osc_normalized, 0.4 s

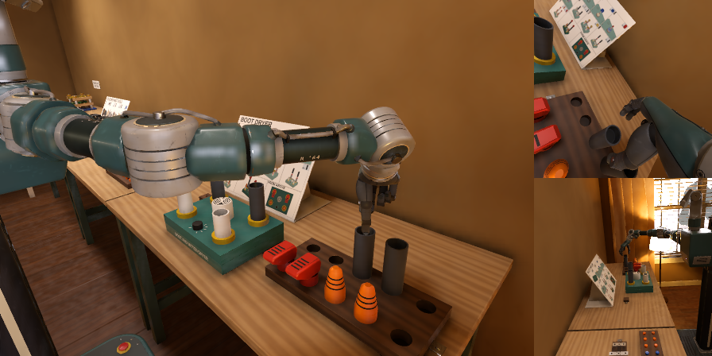R 521 -589 171, 0 0 -100, 86 51 0, 71, tips 15 4 124, 24 89 126, 6 89 125, -10 40 66, -22 39 60. Base. Camera 1 -892 498, 60 71 -37, 75 -66 -5

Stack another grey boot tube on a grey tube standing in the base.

[0.008, 0.002, -0.142, 0.000, 0.000, 0.000, -0.25, 0.000, 0.039, 0.000, 0.000, -0.032, 0.000, 0.000, -0.039, 0.000, 0.000, 0.000, 0.000, 0.000, 0.000, 0.000, 0.000, 0.000, 0.000]
